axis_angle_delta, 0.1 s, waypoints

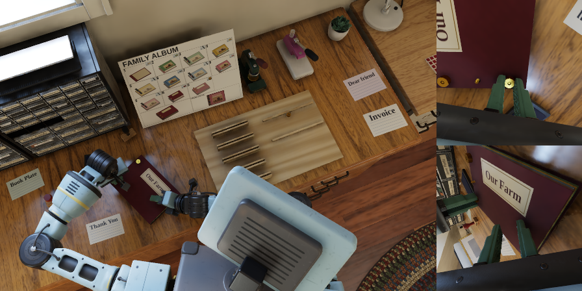R 378 318 51, 11 78 -61, -8 -61 -79, 24. L 434 478 43, -1 1 -100, -67 74 2, 15. Base. Camera 142 62 1435, 32 5 -95, 14 -99 0

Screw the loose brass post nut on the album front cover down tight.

right position: 0.0 0.0 -0.4; rotation: -0.99 0.11 -0.12 0.6; gripper: 2.6
left position: 0.0 0.0 0.0; rotation: 0.00 0.02 -1.00 26.3; gripper: 0.0
base: 0.0 0.0 0.0
